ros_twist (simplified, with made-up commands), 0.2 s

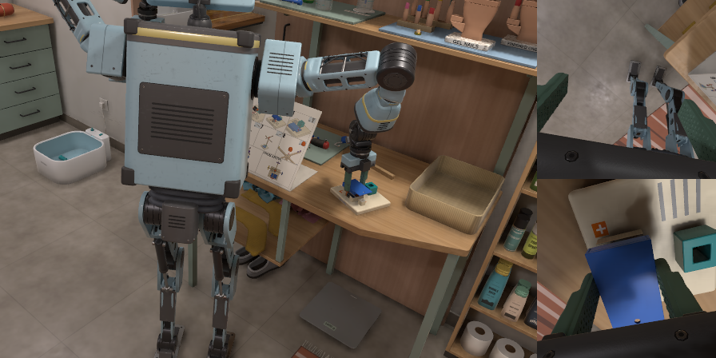R 89 -536 68, -1 -5 -100, 56 -83 4, 54. L 379 261 358, 0 0 -100, 0 -100 0, 110. Base. Camera -1281 -305 900, 85 4 -53, 10 -99 8

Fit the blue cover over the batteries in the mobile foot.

right_twist: {linear: {x: -0.001, y: 0.010, z: -0.051}, angular: {x: -0.21, y: 0.01, z: 0.01}}
right_gripper: {position: 0.049}
left_twist: {linear: {x: 0.000, y: 0.000, z: 0.000}, angular: {x: 0.00, y: 0.00, z: 0.00}}
left_gripper: {position: 0.110}
cmd_vel: {linear: {x: 0.000, y: 0.000}, angular: {z: 0.00}}
